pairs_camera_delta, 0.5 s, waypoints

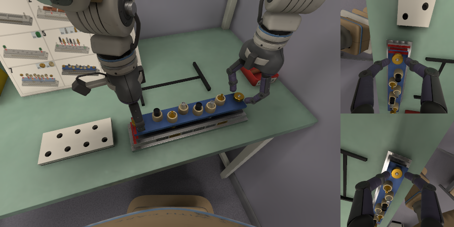R 191 -55 435, 0 57 82, 58 67 -47, 33, tips 0 -25 146, 0 24 147. L -81 10 390, 3 62 78, -39 -72 58, 32, tips 0 25 146, 0 -24 147. Base. Head 0 55. Camera 1280, 0 -57 -82

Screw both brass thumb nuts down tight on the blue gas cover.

R: position x=-1 y=+0 z=+0 rotation rx=-0.2 ry=-39.0 rz=-56.0 grip=+1 thumb thumb_x=+0 thumb_y=+0 thumb_z=+0 index index_x=+0 index_y=+0 index_z=+0 | L: position x=-1 y=+1 z=+0 rotation rx=+0.0 ry=-38.9 rz=-55.9 thumb thumb_x=+0 thumb_y=+0 thumb_z=+0 index index_x=+0 index_y=+1 index_z=-1 | base forward=+0 left=+0 turn_left=+0.0
